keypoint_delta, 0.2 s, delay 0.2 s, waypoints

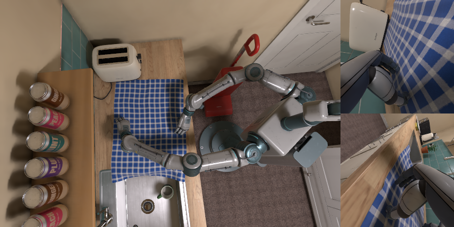R 58 1172 180, -47 88 -5, 4 -4 -100, 57, tips 13 9 122, 21 79 123, 4 81 123, -13 83 120, -28 88 104. L -297 1172 176, -50 86 4, 0 5 -100, 56, tips 14 -9 122, 21 -79 123, 4 -81 123, -13 -83 120, -28 -89 104. Camera 1358, 0 98 22, 100 0 0

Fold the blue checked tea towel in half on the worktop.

R499501500501501494501500503t501498500i500492500m500492500r500492500l500502500 L499501500501500506501500497t501503500i500507500m500508500r500508500l500506502
